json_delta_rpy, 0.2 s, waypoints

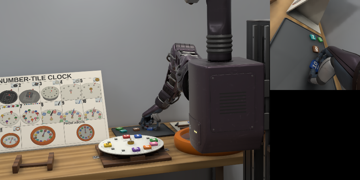R 133 -714 781, 0 0 -100, 90 -44 0, 12, tips 14 22 90, 15 55 91, 6 37 60, -8 34 54, -17 33 48. Base. Camera 391 1105 1276, -11 -98 -17, -99 12 -4

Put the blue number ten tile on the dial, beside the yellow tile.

{"arm": {"position": {"x": 2.7, "y": 4.4, "z": 20.6}, "rotation": {"roll": 0.1, "pitch": -0.1, "yaw": -5.2}, "grip": 0.00, "thumb": {"thumb_x": 1.0, "thumb_y": 14.0, "thumb_z": -4.9}, "index": {"index_x": 2.0, "index_y": -13.0, "index_z": -4.9}, "middle": {"middle_x": 0.0, "middle_y": 0.0, "middle_z": -4.0}, "ring": {"ring_x": 0.0, "ring_y": 0.0, "ring_z": -2.7}, "little": {"little_x": -0.1, "little_y": 0.0, "little_z": -3.0}}, "base": {"forward": 0.0, "left": -0.1, "turn_left": 0.0}}
